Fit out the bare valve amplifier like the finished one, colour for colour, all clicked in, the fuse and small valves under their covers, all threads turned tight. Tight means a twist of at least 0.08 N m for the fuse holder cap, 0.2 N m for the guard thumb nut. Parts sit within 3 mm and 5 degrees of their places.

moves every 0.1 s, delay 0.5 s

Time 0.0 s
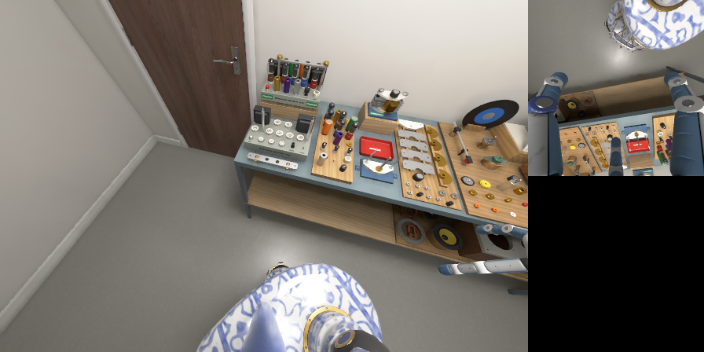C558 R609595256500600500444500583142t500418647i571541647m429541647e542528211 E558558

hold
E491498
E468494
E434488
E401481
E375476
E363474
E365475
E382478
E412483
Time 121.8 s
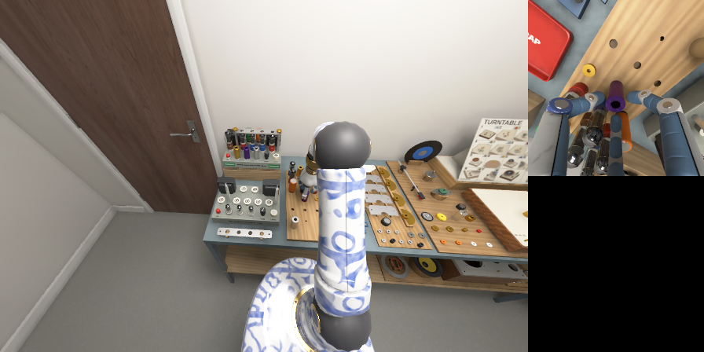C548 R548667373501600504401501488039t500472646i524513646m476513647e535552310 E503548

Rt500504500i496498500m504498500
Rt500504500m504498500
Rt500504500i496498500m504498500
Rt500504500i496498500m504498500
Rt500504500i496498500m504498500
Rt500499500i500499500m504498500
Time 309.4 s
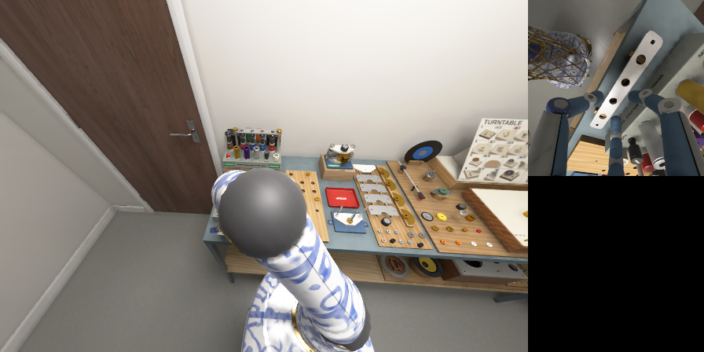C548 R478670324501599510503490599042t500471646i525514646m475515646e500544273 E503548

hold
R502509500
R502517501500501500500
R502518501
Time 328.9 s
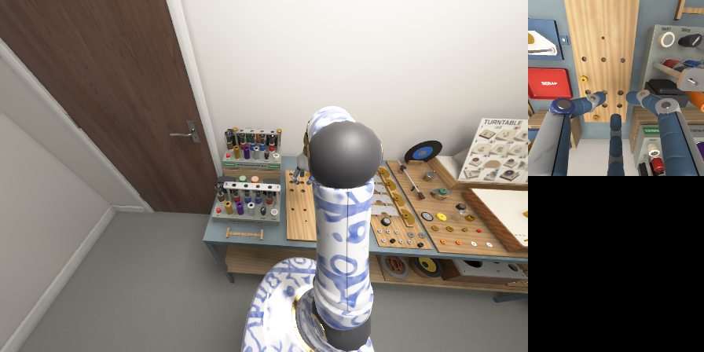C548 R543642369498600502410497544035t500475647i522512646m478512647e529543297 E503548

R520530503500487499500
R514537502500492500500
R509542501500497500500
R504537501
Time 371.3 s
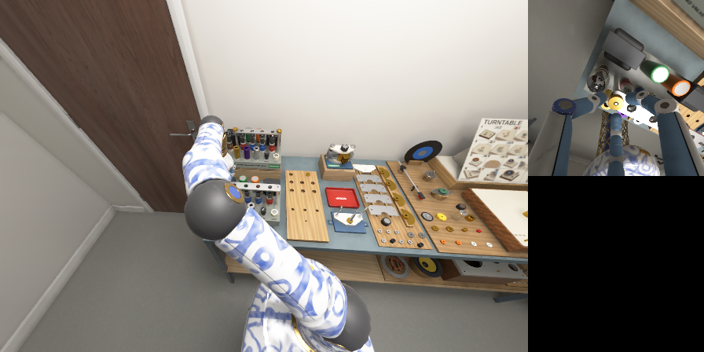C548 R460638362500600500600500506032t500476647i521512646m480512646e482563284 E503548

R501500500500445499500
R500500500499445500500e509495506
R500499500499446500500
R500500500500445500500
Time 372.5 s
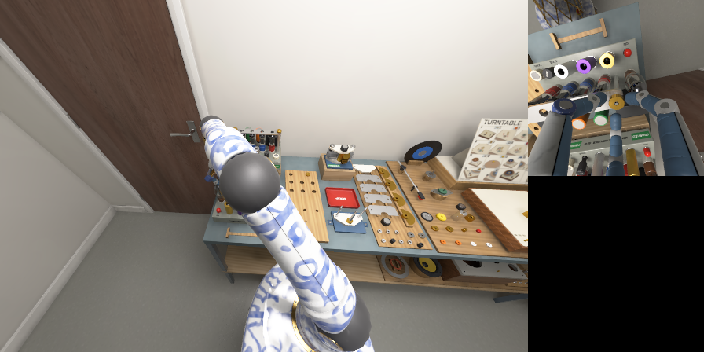C548 R460638362500600500423500563032t500476647i521512646m479512646e495555292 E503548

R500499500499445500500
R500500500499446500500
R501500500500446500500
R500500500500445500500
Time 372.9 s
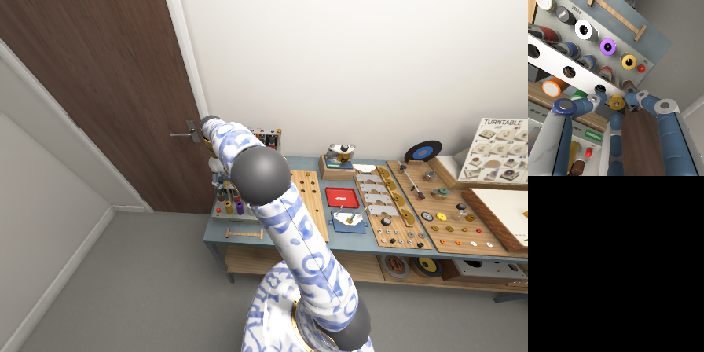C548 R460638362500600500401500489032t500476647i521512646m479512646e499553294 E503548

R500499500500449500500e506499504
R500500500500467500500
hold
hold
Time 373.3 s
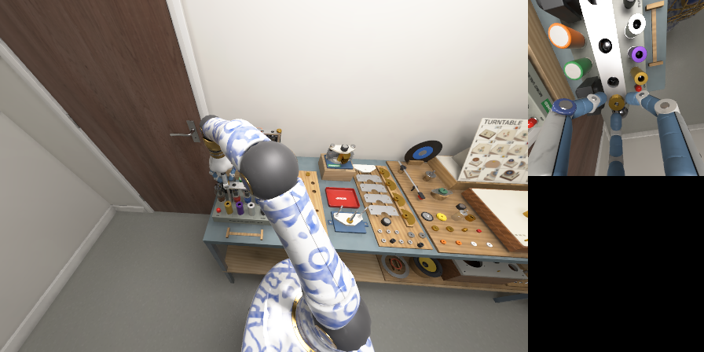C548 R460638362500600500439500421032t500476647i521512646m479512646e503553297 E503548

Rt500504499i498499500m502499500
Rt500506499i496498500m504498500
Rt500506500
Rt500504500i496498500m504497500
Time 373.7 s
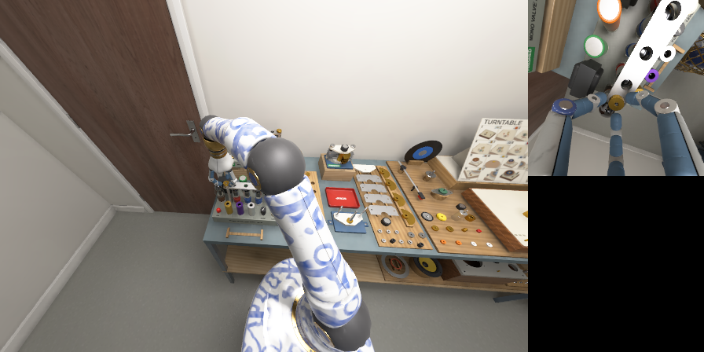C548 R460638362500600500493500400032t500476647i521512646m479512646e506552299 E503548

Rt500504500i496497500m504497500
Rt500505500i496497500m504497500
Rt500499500i496497500m500500499
Rt500506497i493496496m508495496
hold
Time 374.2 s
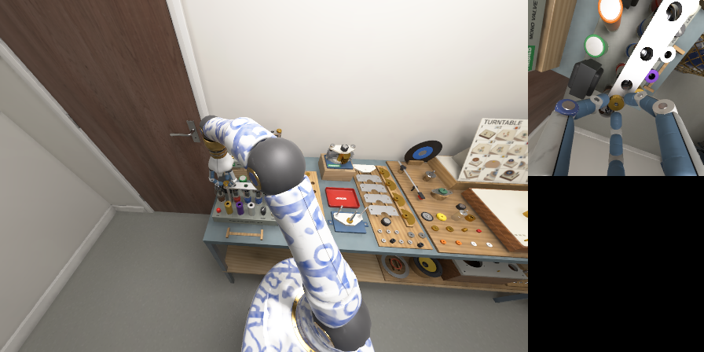C548 R460638362500600500493500400025t500481646i518511646m482511647e506552299 E503548

Rt500507497
Ri495497498
Ri494497497m507497497
Rt500503499i493496497m508496497
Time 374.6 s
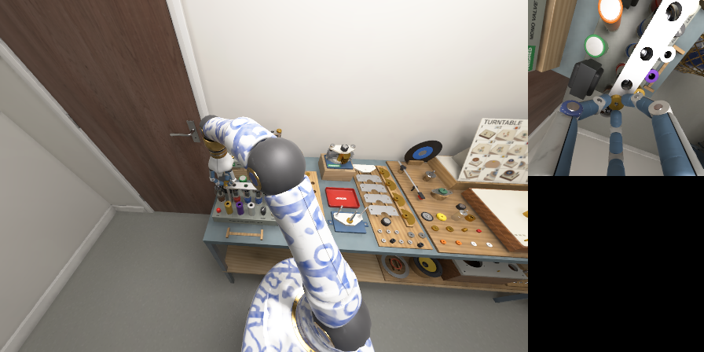C548 R460638362500600500493500400019t500483647i515509647m484509647e506552299 E503548

Rt500504498i492496496m509495496
R501505501t500505498i491495496m510495495
R501509501t500506497i490495495m511494494
R501513501t500507497i489494494m512494494
R500516501499504499500i488493493m513493493
R500516501499523499500t500508496i487493493m514492492
R500516501499543500500t500509496i486492493m515492492
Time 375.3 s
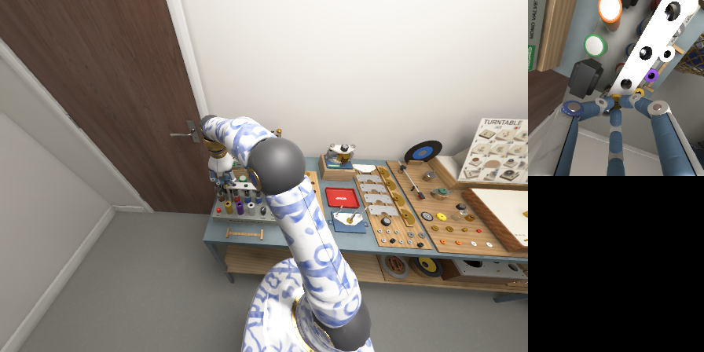C548 R460637362500600500493500400011t500488645i512507645m488507645e506552299 E503548

R501516501499555500500t500510495i485492492m516491491
R500516501499557499500t500511495i484491491m517491490
R500516501499557499500t500511494i483490490m518490489e485506495
R500516501499558500500e485506495
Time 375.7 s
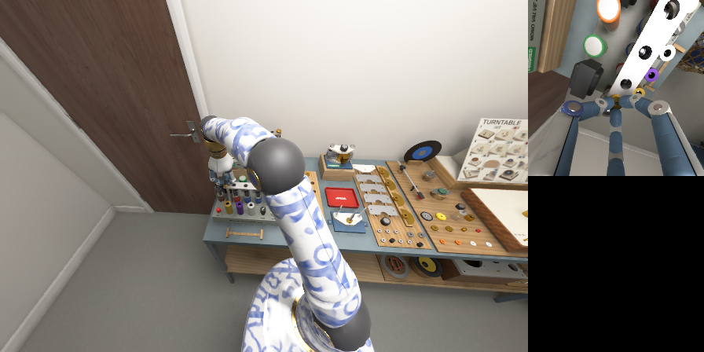C548 R459638362500600501481501402011t500488644i512507645m487507645e505553299 E503548

R500516501499558500500t500513494i481489489m520489488e486506495
R500516501499557500500t500514493i480489488m521488487e486507496
R500515501499557499500i479488487m522488486
R500515501499557499500t500515492i478487486m523487485
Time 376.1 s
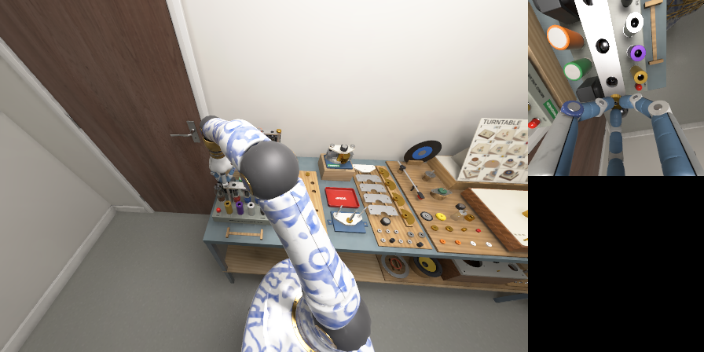C548 R459638363500600501422500437011t500489644i512507644m487507645e502553298 E503548

R501515501499557500500
R501515501499553500500t500517491i476487484m524486483
R500515501499535500500t500517490i476486483m525486482
Rt500518489i475486482m526485481
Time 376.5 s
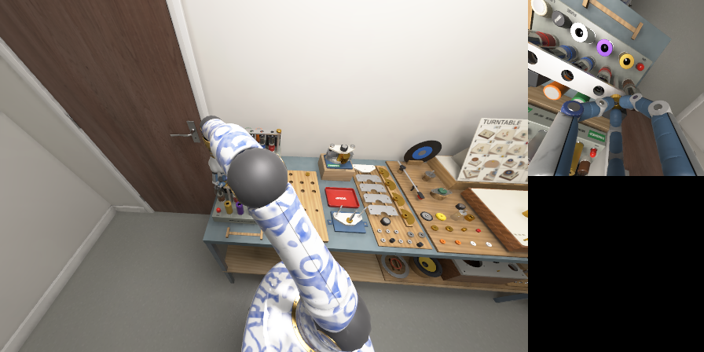C548 R459638363499600501401499515011t500489644i512507645m487507645e498554294 E503548

Rt500519489i474485481m527485480
R500515501499501499500t500519488i473485480m528484479
Rt500520488i472484479
Rt500521487i471484478m529483477
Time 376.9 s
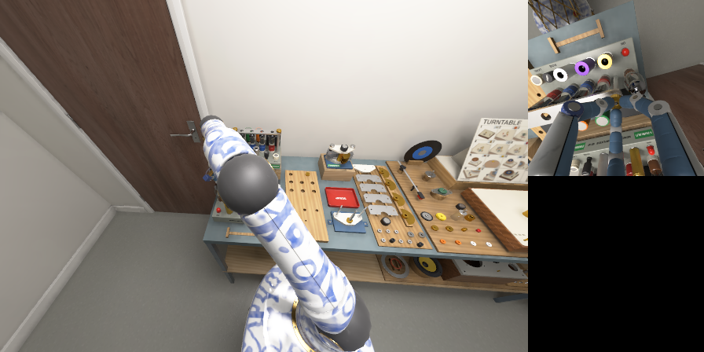C548 R459638363499600500439499579011t500489644i512507645m488507645e494555292 E503548

R501515501499503499500
R501515501499519499500t500522486i470483476m531482475e491506498
R500515501500534500500t500523485i469482475e488507496
R500515501500527500500i468482474m532482473
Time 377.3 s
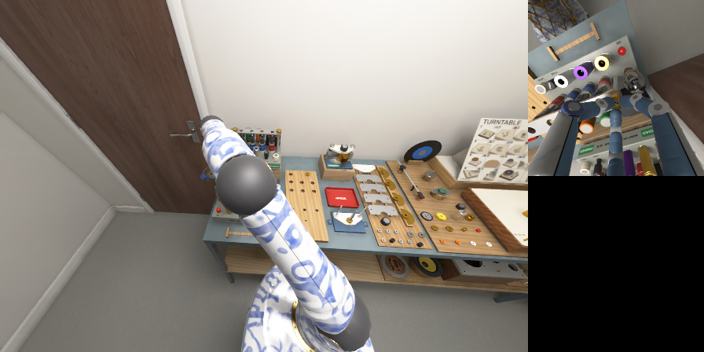C548 R459638363499600500444499583011t500489644i512507645m488507645e493555292 E503548

R500515501499511499500t500524484i468482473m533481472
R500515501499503499500t500525483i467481472m534481471
Ri466481471m534480470
Rt500526482i466480470m535480469
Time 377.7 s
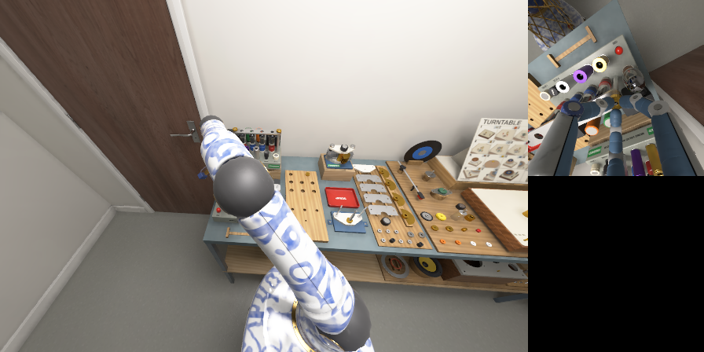C548 R459638363500600500459499591011t500489644i512507645m488507645e493556291 E503548

R501515501499503499500t500527482i465480469m535480468
R501515501499519500500t500527481i464480468m536479467
R500515501499534500500t500528480i464479467m537479466
R500515501499528499500t500529479i463479465m537479464
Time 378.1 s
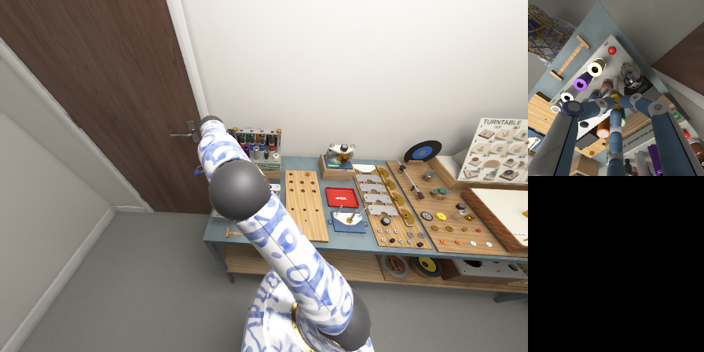C548 R459638363499600501475499597011t500489644i512507645m488507645e491557290 E503548

hold
Rt500530478i462478463m538478462
hold
R501515501499504500500t500531476i461478461m539477460
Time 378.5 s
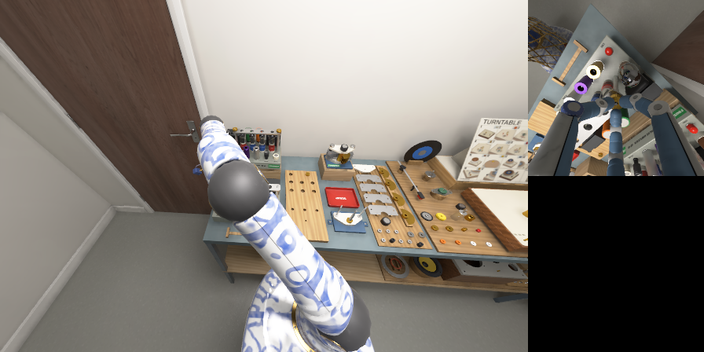C548 R459638363499600501500499600011t500489644i512507645m488507645e490557290 E503548

R501515501499520500500i461477460m540477459
R500515501499534499500t500532475i460477459m540477458
R500515500499527499500t500533474i460477457m541477457
Ri459477456m541476455
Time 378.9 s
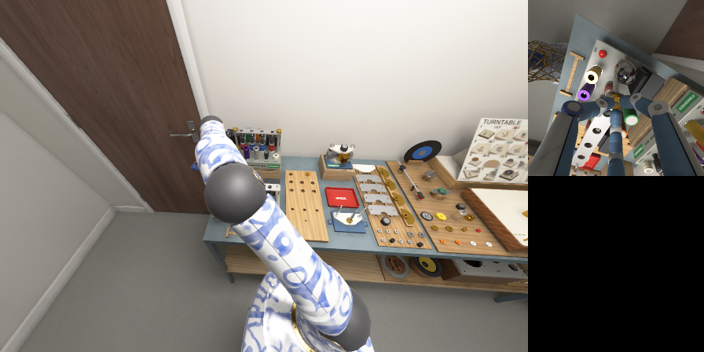C548 R459638363500600501510499600011t500489644i512507645m488507645e489558289 E503548

Rt500534473i459476455m542476454
Rt500534472i458476454m542476453
R500515501499504500500e493506499
R500515501499521500500
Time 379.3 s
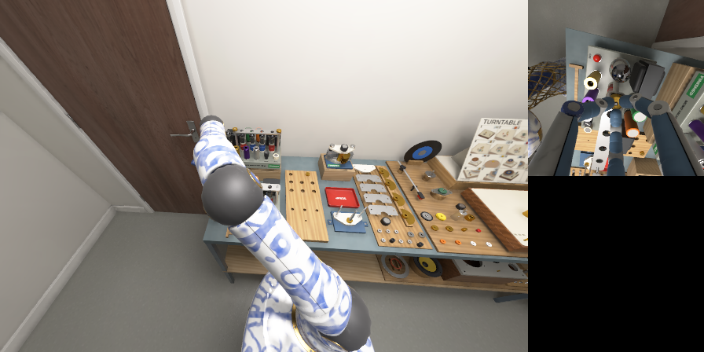C548 R459638363500600500539500592011t500489644i513507645m488507645e488558289 E503548

R500515500500535499500
R500515500500527499500
R500515501499512500500
hold
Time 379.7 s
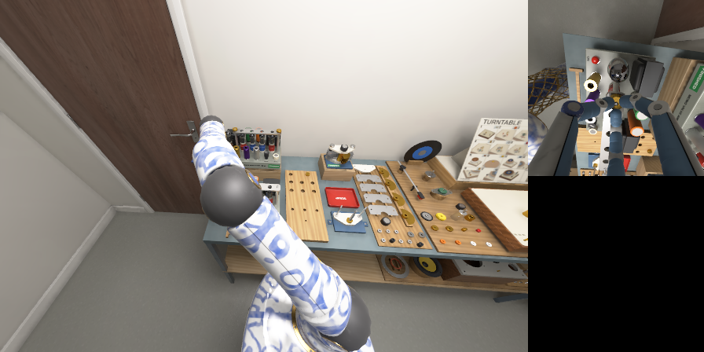C548 R459638363499600500543500590011t500489644i513507645m488507645e488558288 E503548

hold
R500515501499521499500
R500515501499537499500
R500515501499529500500
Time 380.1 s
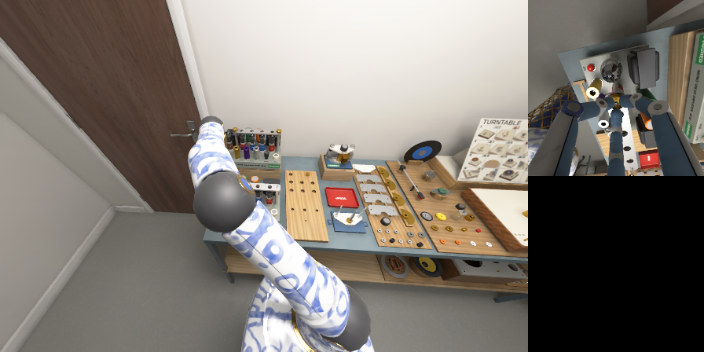C548 R460638363500600501570499571011t500489644i513507645m488507645e485560287 E503548

R500515501499512500500
hold
hold
R499515502499510499500
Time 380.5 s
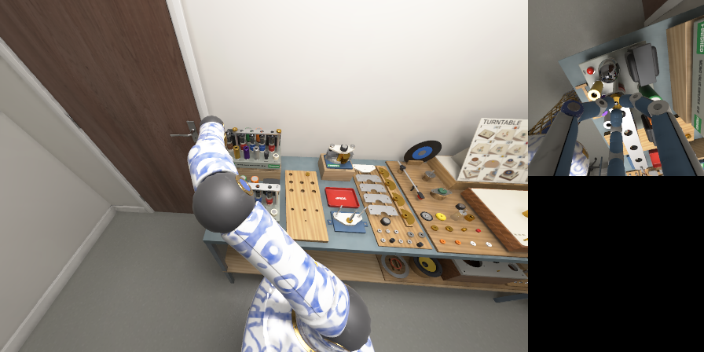C548 R460638363500600501586500551011t500488644i514506645m489508645e484561287 E503548

R499515502499518499500
R499515502499521499500
R499515503498520500500
R499515504498513500500
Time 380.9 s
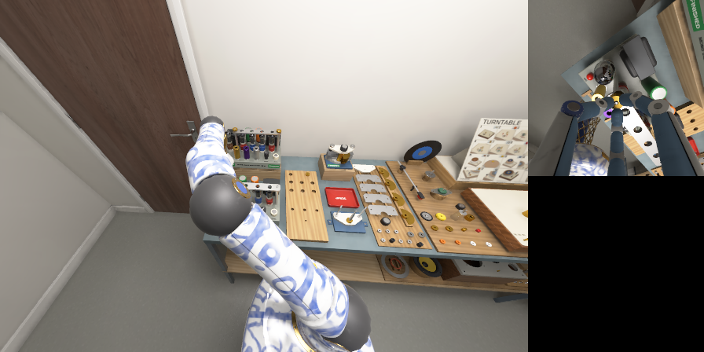C548 R460638362499600501590500543011t500488644i515505645m490508645e483561286 E503548

hold
hold
R499514504499509499500e492510502
R499514504499516499500
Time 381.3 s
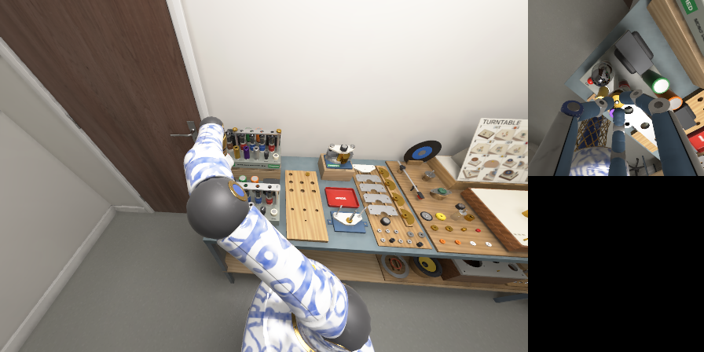C548 R460638362499600502597500522012t500488644i518504645m493510644e482562285 E503548

R500514504498512499500
R500514504498505499500
hold
hold
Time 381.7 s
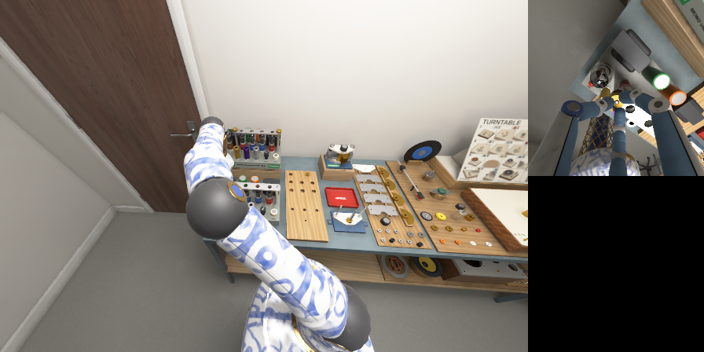C548 R460638362499600501599501514013t500488644i518503645m493511644e482562285 E503548

R500514504499509499500
R500514504499516499500
R500514504498513499500
hold
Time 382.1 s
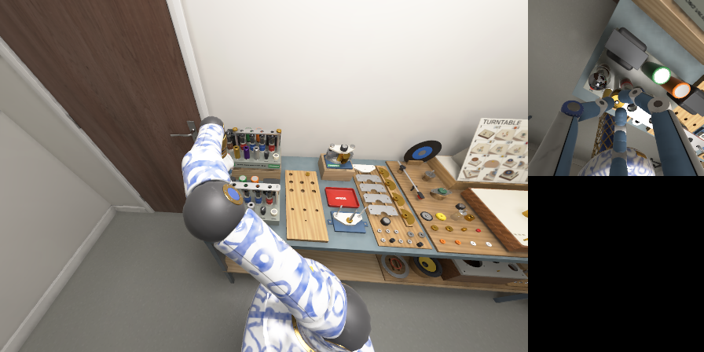C548 R460638362499600501600501502013t500489644i519501645m494512644e481563285 E503548

hold
R501506505499494499500
R501500505499488499500t500534473i451482453m534471455
R501498505499491500500t500525482i458485467m528475468
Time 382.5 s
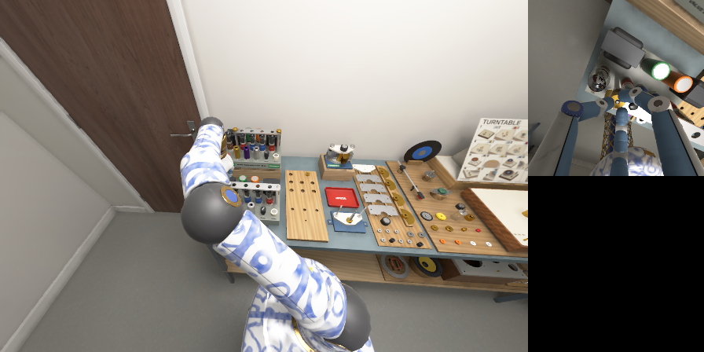C548 R459638362499600502599501490014t500489644i520500645m496513644e480564284 E503548

R501498504499497500500t500506496i480496490m508488491
Rt500490502i500507500m489500501
Rt500488503i504510502m485501502
Rt500486503i506512502m484501502
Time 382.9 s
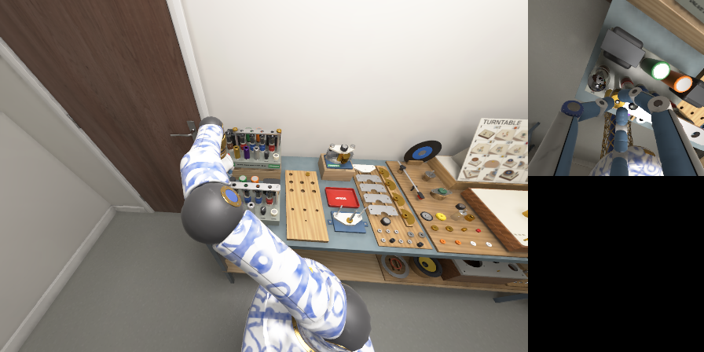C548 R460638361500600501600500495013t500489644i519501645m495513644e480563284 E503548

Rt500493501i505508502m490501501
Rt500499500i501503501m497500501
Rm501500500
hold
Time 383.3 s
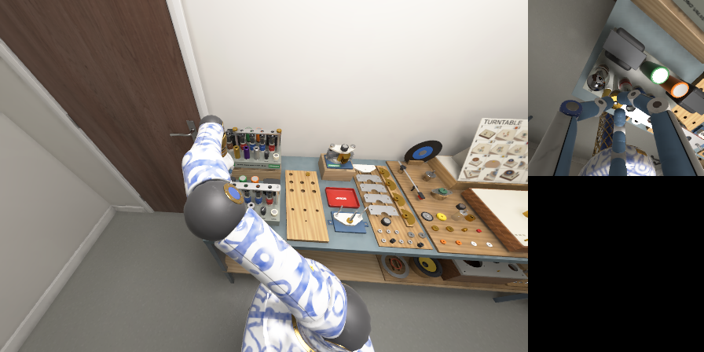C548 R460638362500600500600500500014t500485644i515503644m490511645e481563284 E503548

hold
hold
R500487500
R503476501500499500500t500498500i501501500m499501500
R517480504500493500500
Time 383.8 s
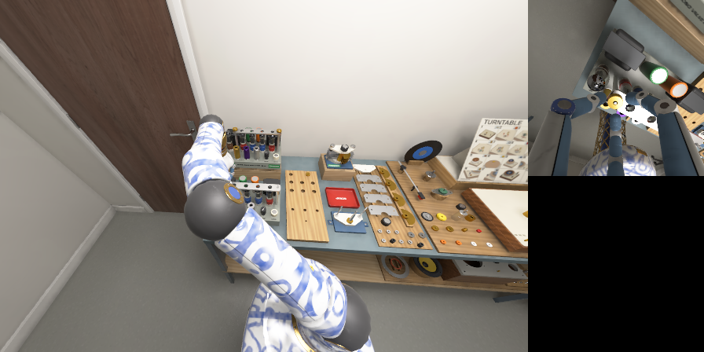C548 R460637362500600500600500500032t500476647i521512647m479512647e481563284 E503548

R532493508500487500500t500499500
R542504511500483500500e513491507
R546509511500482500500e513493509
R548512512500481500500
R548513512500481499500
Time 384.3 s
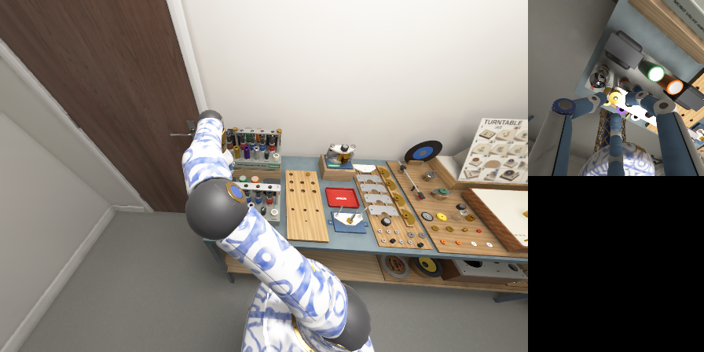C548 R460632362500600500600500501032t500476647i520512647m479512647e483562284 E503548

R547513513500481499500
R546514513500481499500
R546515514500481500500
R545515516500481500500
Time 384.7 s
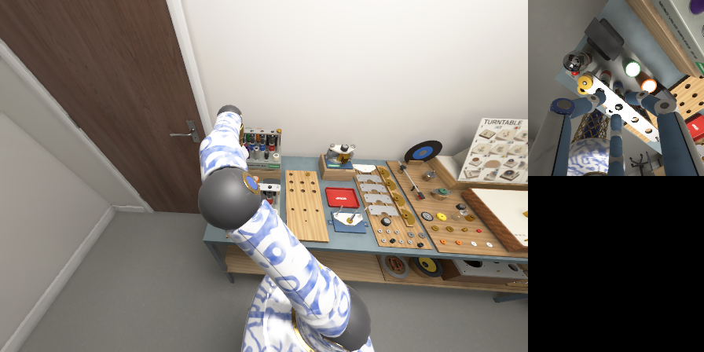C548 R479633367499600500597501526034t500475647i521513647m478513647e491556288 E503548

R543516518500481500500e515507524
R542518519500481499500
R542520522500481499500
R543521524500481500500
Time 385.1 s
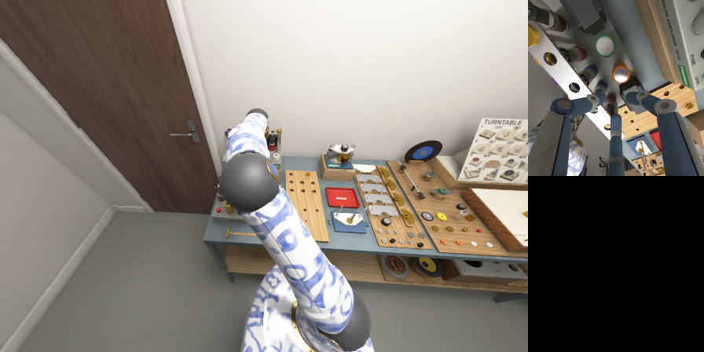C548 R496638372500600500587500549034t500475647i521513647m478513647e496555293 E503548

R542522526500481500500
R540523527501481500500
R538524529501481500500
R538525530501481500500
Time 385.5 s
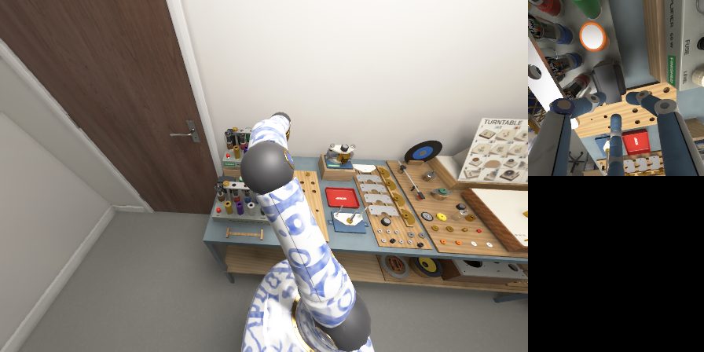C548 R514645380500600500570500571034t500475647i521513647m478513647e503558304 E503548

R538526531500481500500
R538526530500481500500
R537525530501481500500
R534524528501482500500
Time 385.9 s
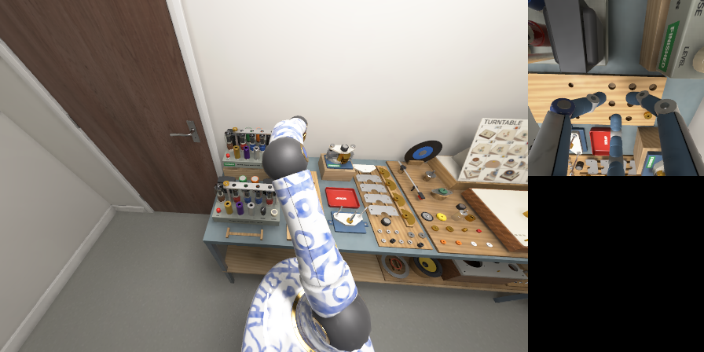C548 R533656393500600499545501589034t500475647i521513647m478513647e516568321 E503548

R525521521501487500500
R515518513501492500500
R506511506
R502505503
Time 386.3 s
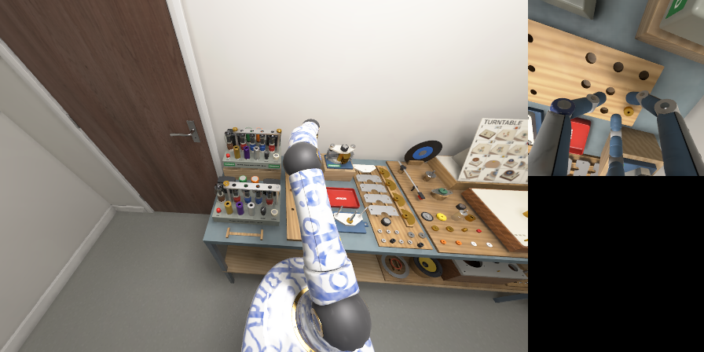C548 R549667406500600499518501598034t500475647i521513647m478513647e530584333 E503548

hold
hold
hold
hold
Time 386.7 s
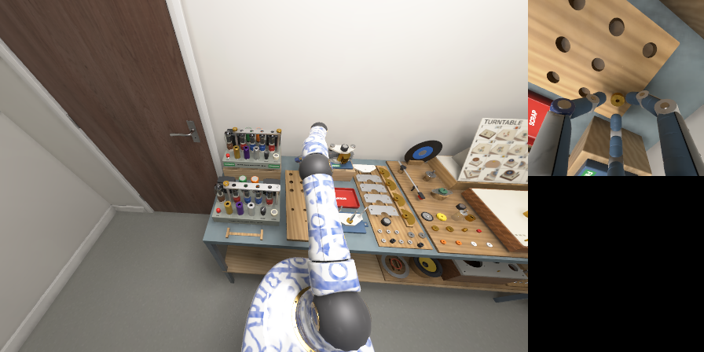C548 R558674414500600499502501600034t500475647i521513647m478513647e538595337 E503548

hold
Re507496499
hold
hold
hold
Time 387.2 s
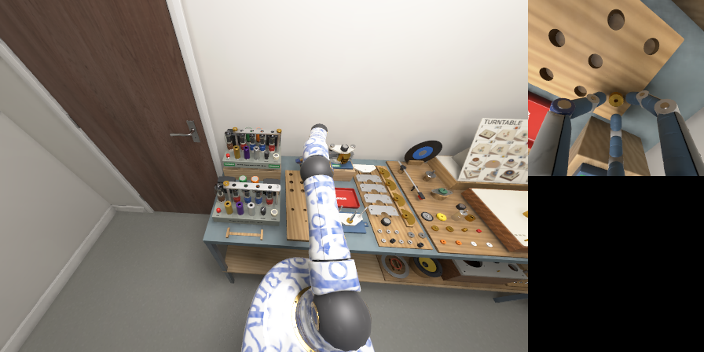C548 R559676415500600500501500600034t500475647i521513647m478513647e539596338 E503548

hold
hold
hold
R501508500
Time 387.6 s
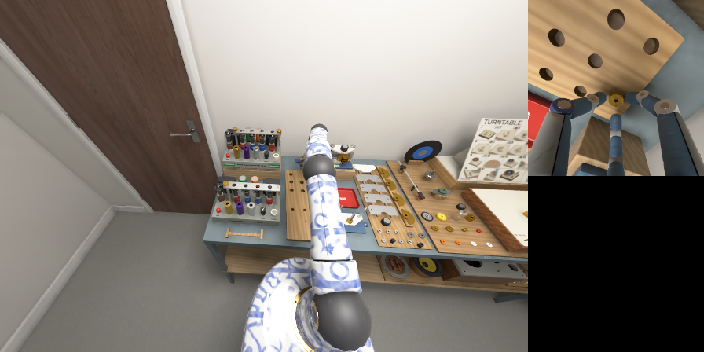C548 R559676415500600500501500600034t500475647i521513647m478513647e541595338 E503548

R502514501
R501511501
R500505500
hold
Ri501499500
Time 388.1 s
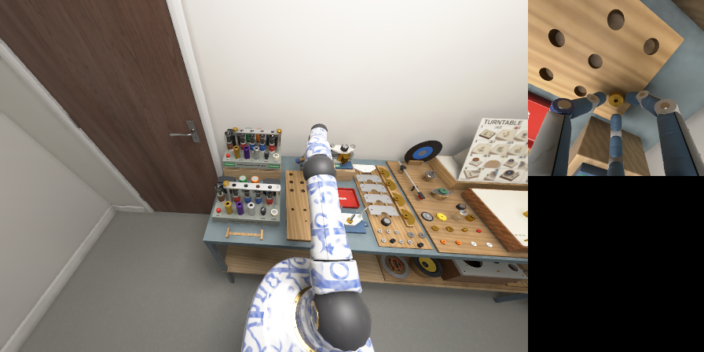C548 R559676415500600500501500600034t500475647i521513647m478513647e541596338 E503548

Rt500503500i498497500m502498500
Rt500505500i496497500m504497500
Rm504497500
Rt500505500i495497500m505498500
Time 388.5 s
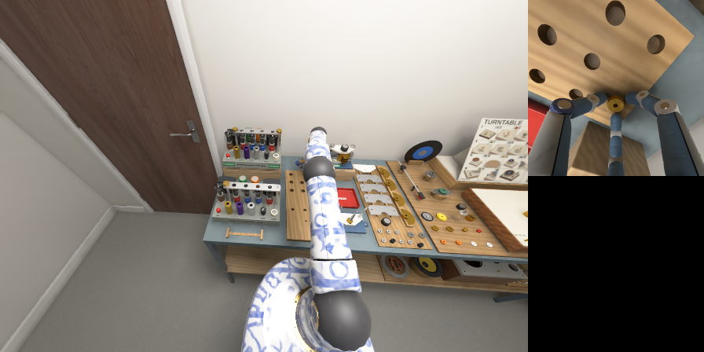C548 R559680415500600500501500600034t500475647i521513647m478513647e541597338 E503548

Rt500505500i495497500m505498500
Rt500505500i495497500m505498500
R501500500t500501499i498498499m502498499
Rt500505497i493496496m507495496
Rt500508495i488493493m511493493
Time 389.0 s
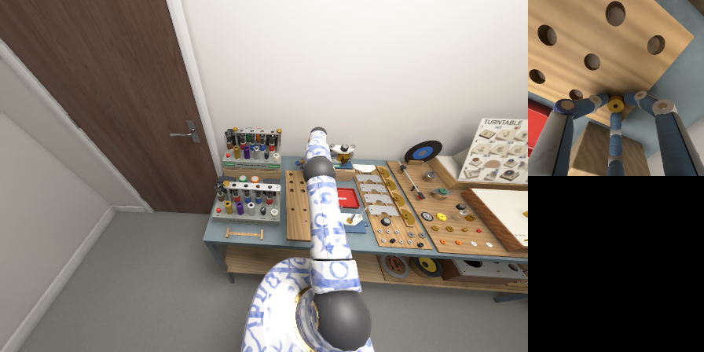C548 R559680415500600500501500600027t500479647i518511647m481511647e541597338 E503548

Rt500510495i487493493m512493493
hold
Rt500509496
hold
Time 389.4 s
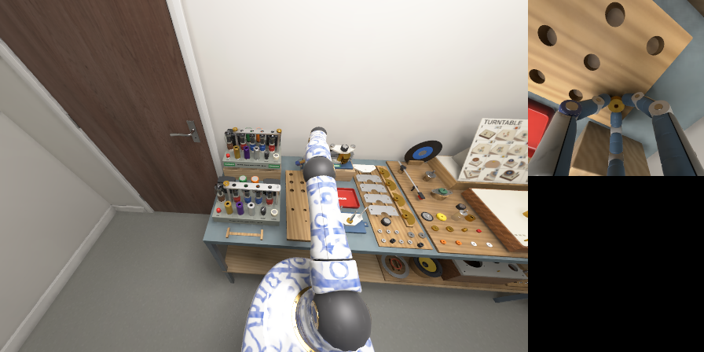C548 R559680415500600500501500600021t500482647i516509648m483510648e541597338 E503548

hold
R496490495500496500500
R491481490500492500500
R486473484500487500500
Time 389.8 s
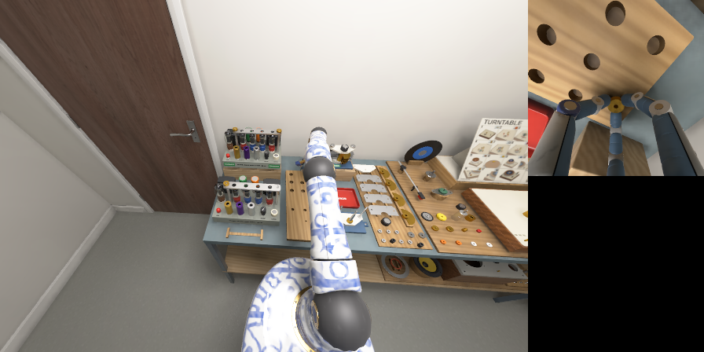C548 R559680415500600500501500600019t500482646i515508646m485509646e541598338 E503548

R483470481500484500500
R481468478500482500500
R481467477499482500500
R481468478499482500500
R481468478499482500500
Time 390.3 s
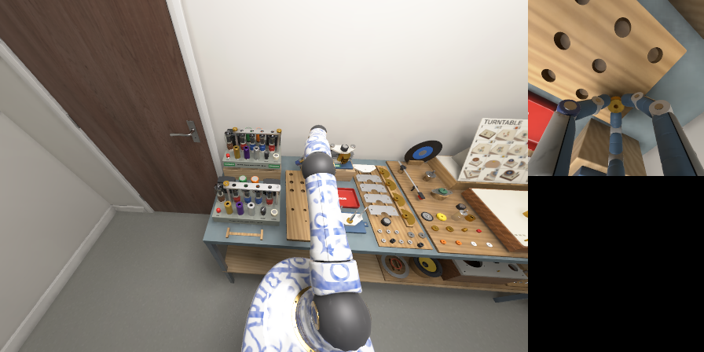C548 R557675412500600500493500600019t500482646i515508646m485509646e539592337 E503548

R481468477499482500500
R481469477499482500500
R480471477499482500500
R479474477499481500500
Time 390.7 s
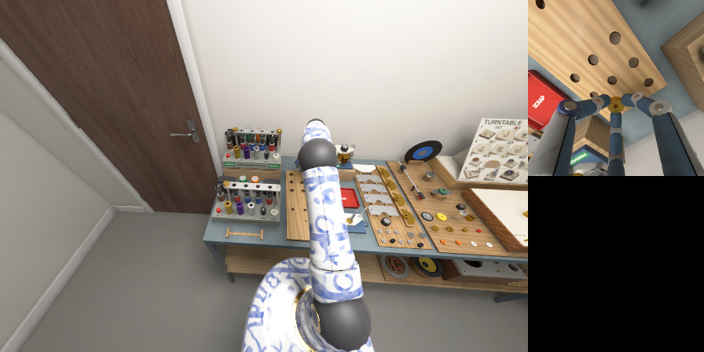C548 R549662403500600501468499595019t500482646i515508646m485509646e533574329 E503548

R480477477499482500500
R481481478499482500500
R481484479499482500500
R482487480499482500500
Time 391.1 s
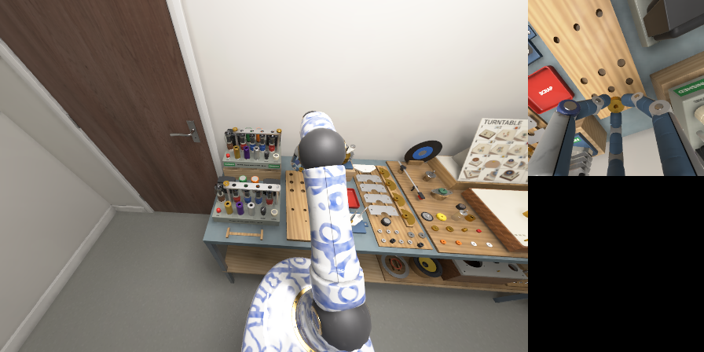C548 R541649393500600501444499583019t500482646i515508646m485509646e530560318 E503548

R482489480500482500500
R482490479500482500500
R482490479499482500500
R481491478499482500500
